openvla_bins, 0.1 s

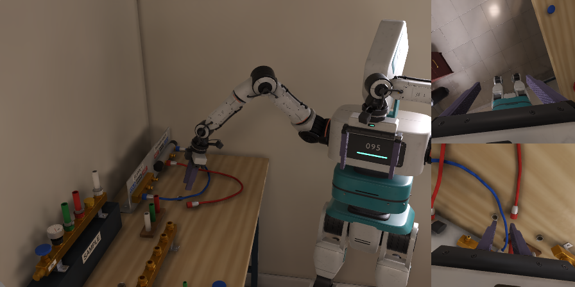R -114 165 1783, -28 85 45, 23 52 -83, 37. L 450 77 1304, 3 90 43, -88 -18 44, 128. Camera 1010, -3 -90 -43

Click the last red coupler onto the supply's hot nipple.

131 134 121 130 124 125 74 128 128 128 128 128 128 255
